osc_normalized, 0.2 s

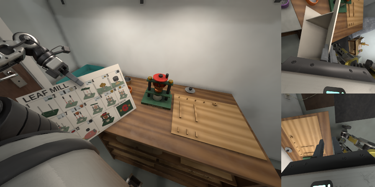R 419 -293 299, 0 0 -100, -93 -37 0, 28. L 256 485 240, 30 -54 -79, -21 -84 50, 3. Base. Head 34 42. Camera 109 47 505, 62 42 -67, 56 -83 0

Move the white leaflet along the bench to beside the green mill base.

[0.000, 0.000, 0.000, 0.000, 0.000, 0.000, 0.49, 0.002, -0.001, 0.048, 0.000, 0.000, 0.000, 1.00, 0.000, 0.000, 0.000, 0.000, 0.000]
